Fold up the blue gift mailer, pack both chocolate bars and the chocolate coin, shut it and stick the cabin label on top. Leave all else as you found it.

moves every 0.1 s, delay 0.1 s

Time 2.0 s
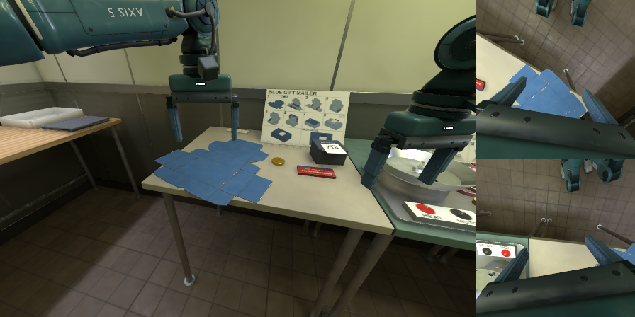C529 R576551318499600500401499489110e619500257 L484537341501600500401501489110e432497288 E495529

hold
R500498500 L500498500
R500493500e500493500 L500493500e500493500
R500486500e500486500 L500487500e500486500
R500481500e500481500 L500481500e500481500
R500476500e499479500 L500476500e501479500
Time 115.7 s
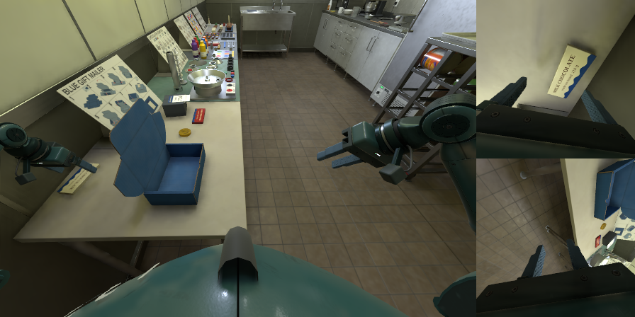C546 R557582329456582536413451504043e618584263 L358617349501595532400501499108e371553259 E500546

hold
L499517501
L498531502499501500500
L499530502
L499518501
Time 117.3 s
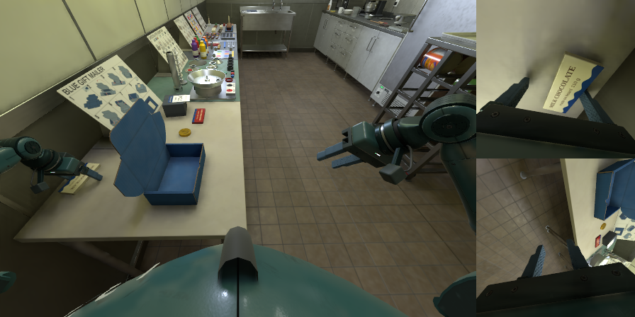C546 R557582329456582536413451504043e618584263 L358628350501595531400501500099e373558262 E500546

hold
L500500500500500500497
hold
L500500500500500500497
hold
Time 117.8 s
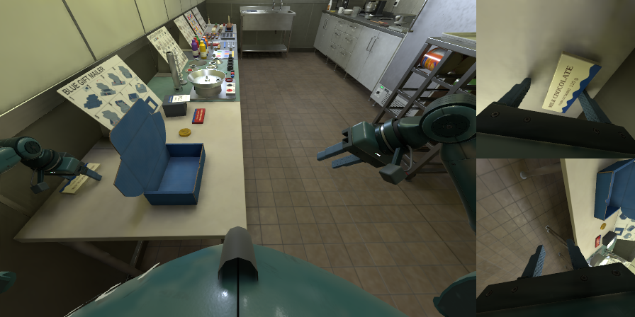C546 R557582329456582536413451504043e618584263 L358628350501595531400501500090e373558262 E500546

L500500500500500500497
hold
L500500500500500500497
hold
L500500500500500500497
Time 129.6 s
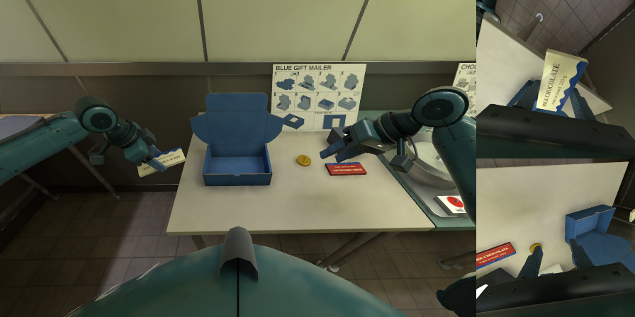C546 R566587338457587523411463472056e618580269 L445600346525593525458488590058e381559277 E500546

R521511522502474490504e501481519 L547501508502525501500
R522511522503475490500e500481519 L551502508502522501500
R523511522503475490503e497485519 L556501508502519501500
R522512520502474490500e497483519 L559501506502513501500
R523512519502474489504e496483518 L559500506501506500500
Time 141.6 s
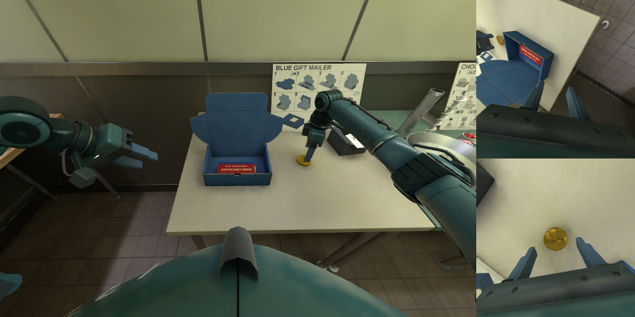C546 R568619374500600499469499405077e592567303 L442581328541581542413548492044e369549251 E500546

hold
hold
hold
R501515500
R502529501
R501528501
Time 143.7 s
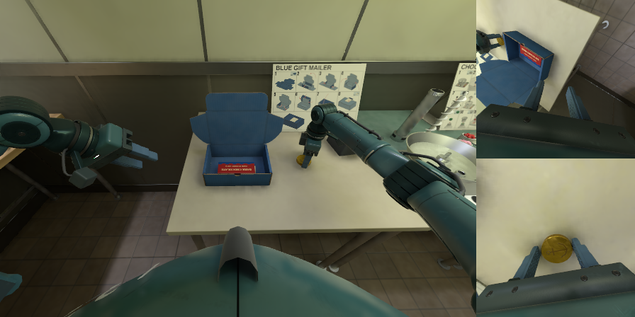C546 R568629374500600499469499405063e590570302 L442581328541581542413548492044e369549251 E500546

hold
R500500500500500500497
hold
R500500500500500500497
hold
R500500500500500500497
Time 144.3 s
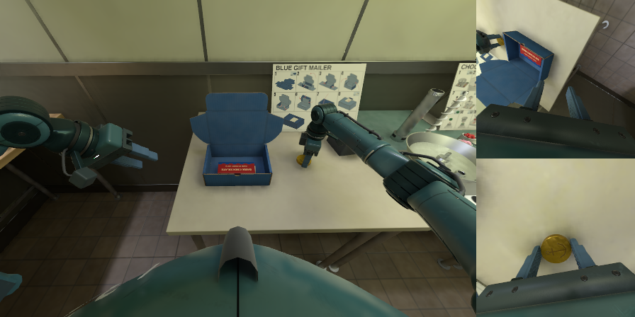C546 R568629374500600499469499405055e590570302 L442581328541581542413548492044e369549251 E500546

hold
R500500500500500500497
R500500500500500500497
R500500500500500500497
R500500500500500500497
R500500500500500500497
R500496500500500500497
R500475500e507488502
R500452500500500500497
R501446497
R500453491500499500500
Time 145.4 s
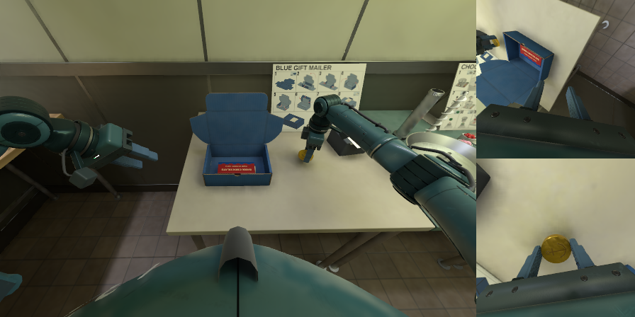C546 R568616374500600499469500405055e593564303 L442581328541581542413548492044e369549251 E500546

R502467480502496500500
R502480468503493500500
R493491462504491499500
R479496464505490499500
R464499473504489499500
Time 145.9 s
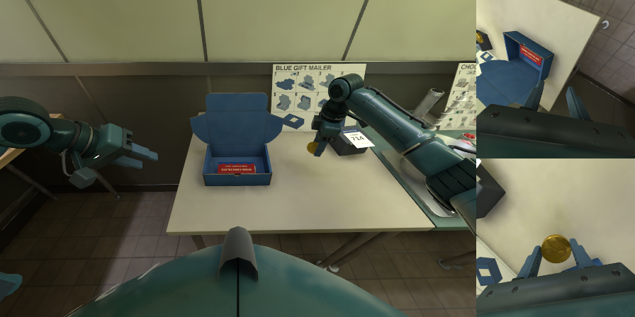C546 R566603360501600505479506402055e606565294 L442581328541581542413548492044e369549251 E500546

R454500484504489500500
R446500491504490500500
R442500493505490499500e474504517
R440499495504491499500e468502520
R440499498503494500500e462502521
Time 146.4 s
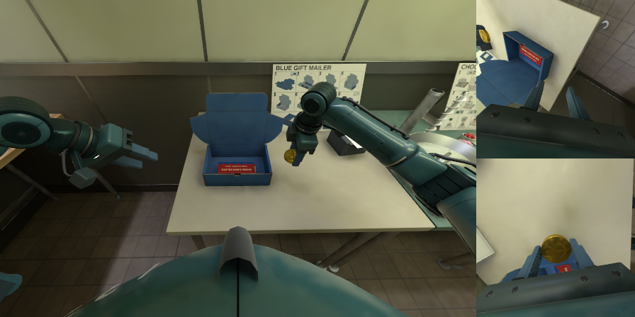C546 R540603352501599515499515401055e595568300 L442581328541581542413548492044e369549251 E500546

R439499500
R441500502500498500500
R445501503500499500497
R451504504
R462512508498500501500
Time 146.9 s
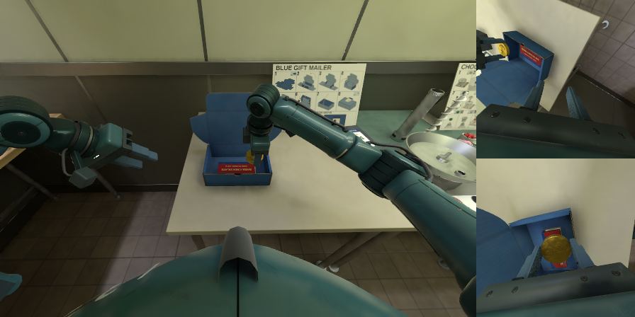C546 R509603352500599516503516401055e571568309 L442581328541581542413548492044e369549251 E500546

R473522513495500501500
R487533516493500500500
R496538515493500500500
R500534509495500501500
R501524504498500501500
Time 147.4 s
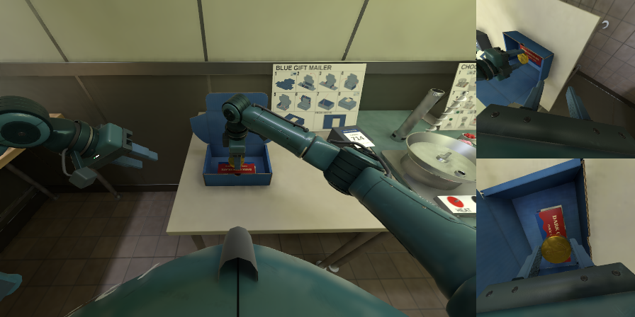C546 R499617359501600506503506400055e558570309 L442581328541581542413548492044e369549251 E500546

R501512501499500500500
R501504500
hold
R501500500
hold
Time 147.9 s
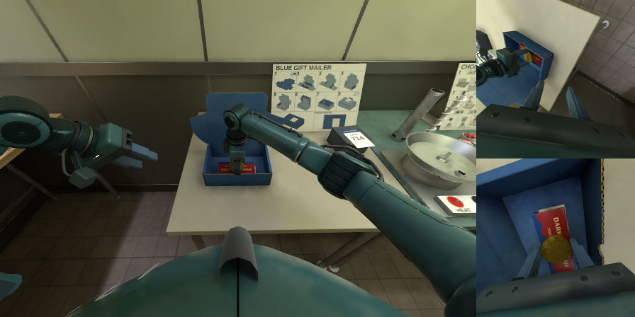C546 R499622359500600504503504400055e557571309 L442581328541581542413548492044e369549251 E500546

hold
R500501500
R500502500500500500515
hold
hold
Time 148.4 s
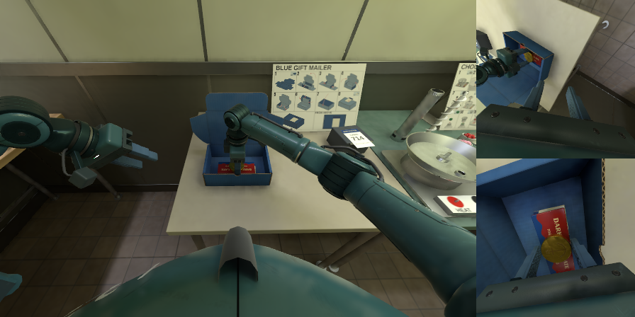C546 R499622359500600504503504400068e557571309 L442581328541581542413548492044e369549251 E500546

hold
R500496499501500500500
R501477495504500500500
R502457491507500501500
R506452484507504502500
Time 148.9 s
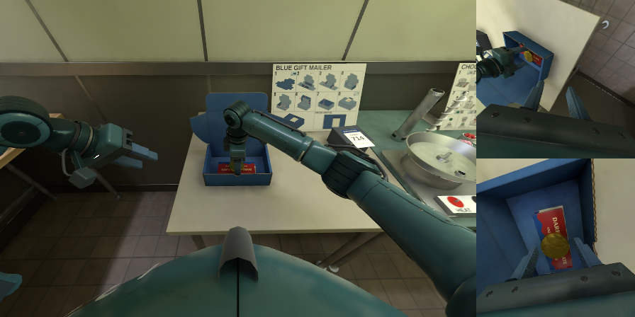C546 R500613357500599510503510401070e561570309 L442581328541581542413548492044e369549251 E500546

R512460479505509504497
R520472481502516508500e534500495
R526481484499521510496e540497493
R529487486497523511500e539501490
R528490487497523512500
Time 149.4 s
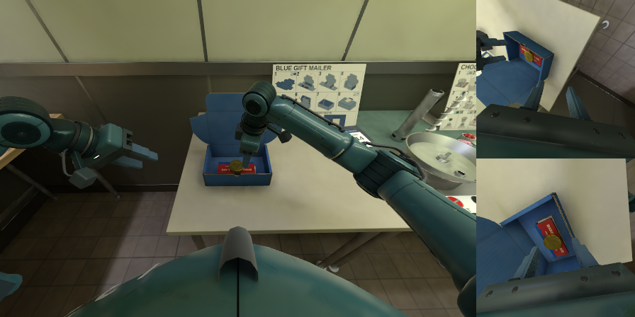C546 R510598348489598515472512405062e579569307 L442581328541581541413548492044e369549251 E500546

R528491488497524512500
R528491489497523512497
R528491489496523512500
R528491488496523512497
R528491488497523511500
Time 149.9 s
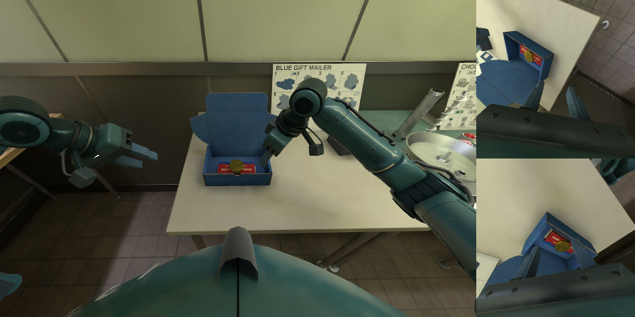C546 R525593342474595517433495426056e596575296 L442581328541581542413548492044e369549251 E500546

R528490489497523511496
R528490489497523512500
R528491489497523512500
R528491488497522512500
R528491488497522512497
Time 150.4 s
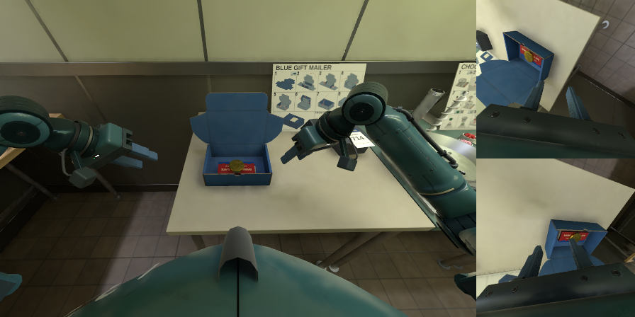C546 R541588336463589526412475461052e612577281 L442581328541581542413548492044e369549251 E500546

R528491489497523511500
R527491489497523511497
R528490489497523511500
R526491489498521511500
R516495493499513507500
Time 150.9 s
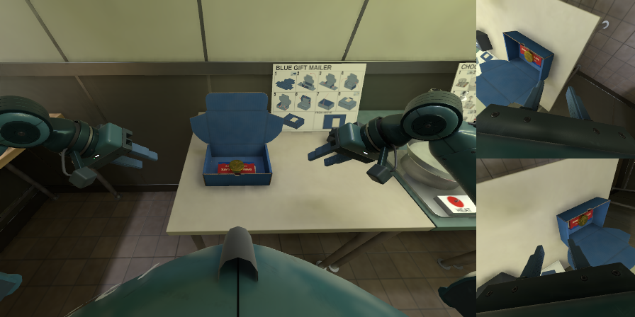C546 R556583330458582538411454501046e625573262 L442581328541581542413548492044e369549251 E500546

hold
R500500501
hold
R500500502500498500500 L501500501499499499500
R497498512503490499500 L503498510491497494500
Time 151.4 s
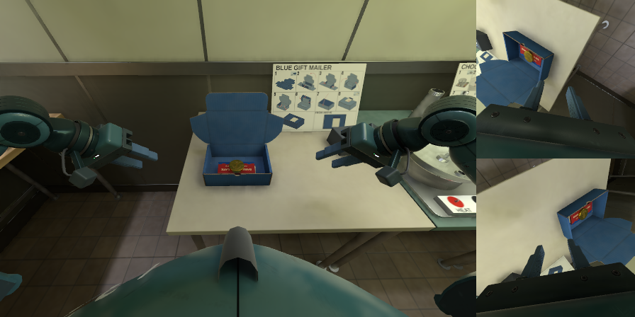C546 R557582330458582539412452504046e626573260 L442581329541581541413549491044e369549252 E500546

R494496524507481497500 L506495520484494488500
R492495530509476496500 L509494524480493484500
R492494530509475496500 L510493524479493484500
R493494529509476496500 L510493523480493484500
R493494529510476497500 L509493524480493484500
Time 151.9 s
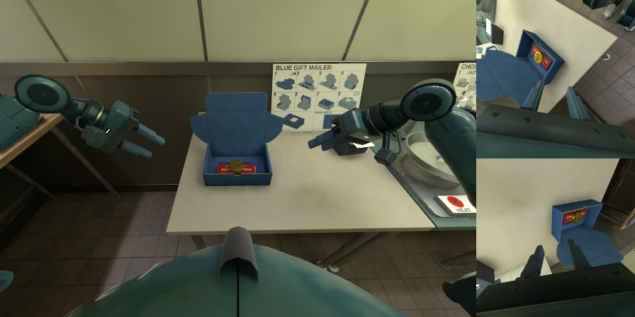C546 R553580344448579532417460462046e618575274 L447577340560578519431562462044e377559269 E500546

R492495529510476497500 L509494524480493484500
R492495529509476496500 L509494524480493484500
R492494529509476496500 L509494524480492484500
R492494529510475496500 L509494524480492485500
R493494529510475496500 L509493524480493485500
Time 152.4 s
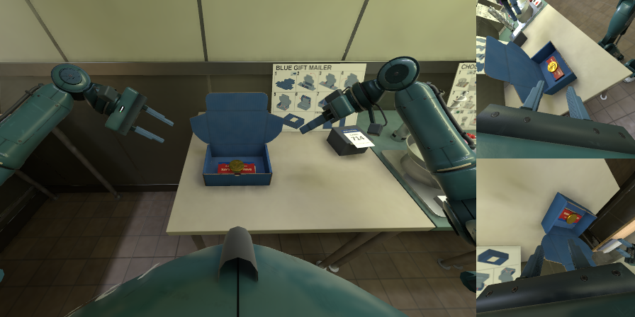C546 R549577360441578519442475422046e607571290 L451574353580560502457559431044e387564283 E500546

R493494529510476496500 L509493523480493484500
R492495530510476496500 L509493524480492484500
R492496529509477496500 L509494524481492484500
R489500528509477497500 L509494524481493484500
R485507526509480497500 L509494524480493484500
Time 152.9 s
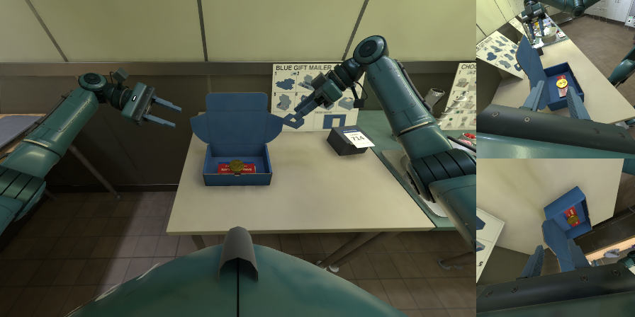C546 R544575375440580505481492402046e592560305 L456570366595532495483538409044e400566294 E500546

R481517518506487497500 L510493524479493484500
R480525509503494498500 L511493524480492485500
R480529503 L516494523481492485500
R482527502 L522494522482493486500
R488516501 L529496515488496490500
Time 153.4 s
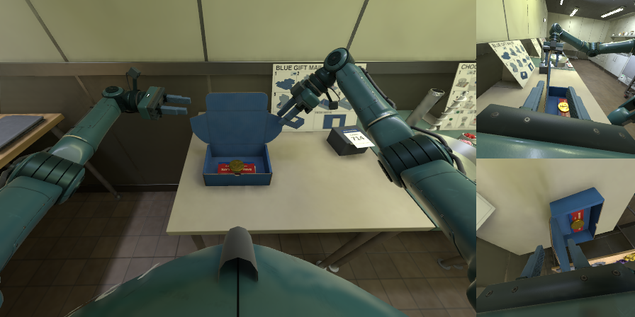C546 R533586380442581502494498400046e582561308 L464567378600503501501505400044e414566302 E500546

L534498508494498495500e514505502
L535500503e510506500
R500500500500500500460 L532500501500499500460e508505501
R500500500500500500460 L520501500500500500460
R500500500500500500460 L507500500500500500460
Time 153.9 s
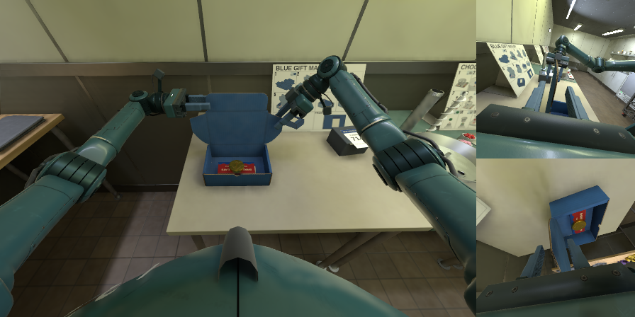C546 R532588380442581502494498400037e582562308 L480567381600498503503499400031e420569304 E500546

R500500500500500500463 L500500500
hold
hold
hold
hold
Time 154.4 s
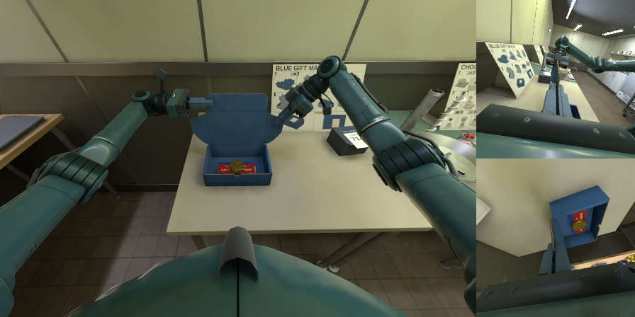C546 R532588380442581502494498400002e582562308 L480567381600498503503499400002e420569304 E500546

hold
hold
L500501497511499501500
L500501494522499501500
L500502492527500501500
L500503493528500501500
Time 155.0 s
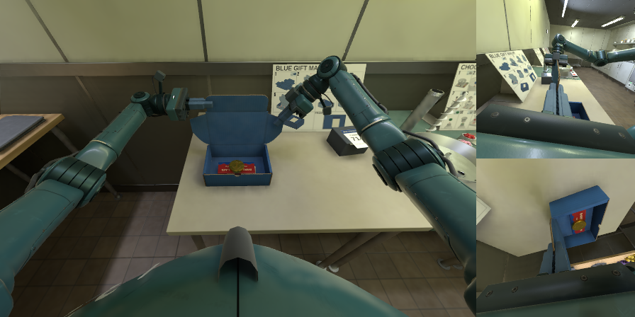C546 R532588380442581502494499400002e582563308 L480567379600498503503524403002e418572302 E500546

L500504493528499501500
L500504494528499501500
L500505494528500501500
L500506495528500501500
L500506495527499500500
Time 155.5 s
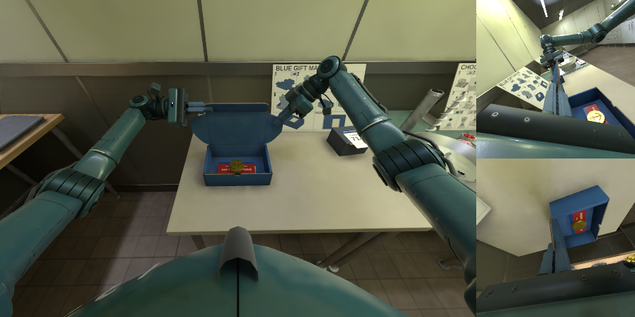C546 R532588380442581503494499400002e582563308 L480569375600499503503568427002e417577299 E500546

L500507495527499500500e496508494
L500508496528500501500
L500508497527500501500
L499508498527499500500
L499509499527499500500
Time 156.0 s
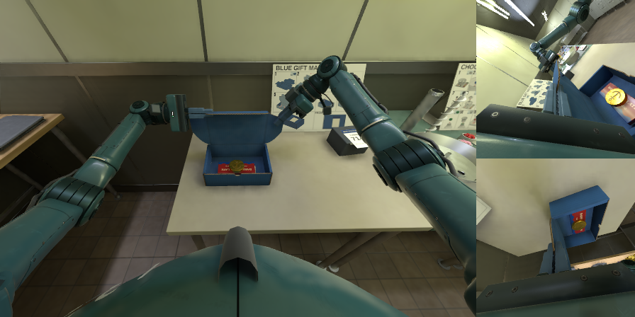C546 R532588380442581503494499400002e582563308 L480572373600499503502595469002e416580296 E500546

L499509500527499500500
L500509501527499500500
L499509501527499500500
L499509502527499500500
L499509503527499500500
